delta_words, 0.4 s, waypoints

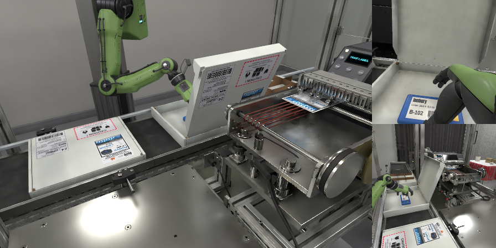R 52 483 973, 45 88 15, 32 0 -95, 92, tips 15 -6 124, 24 101 125, 6 100 125, -10 40 66. Camera 547, -1 50 86, 100 3 0

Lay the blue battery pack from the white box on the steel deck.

R left 1 down 41 near 1 ccw 2 close 10t500505500i500494500m500495500r500499501
